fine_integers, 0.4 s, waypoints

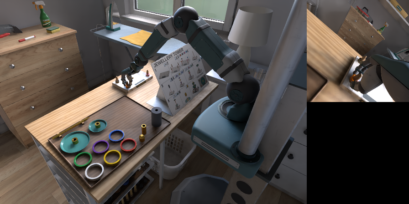R 713 43 864, 2 1 -100, 100 3 2, 18, tips 15 30 124, 24 63 125, 6 63 125. Base. Camera -139 668 1534, 56 -56 -61, -71 -71 0
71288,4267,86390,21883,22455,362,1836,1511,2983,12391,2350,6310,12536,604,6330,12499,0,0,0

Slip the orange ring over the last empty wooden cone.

71319,4281,86222,21874,22457,387,764,1511,3581,12292,2278,5826,12410,565,5980,12334,1,1,1
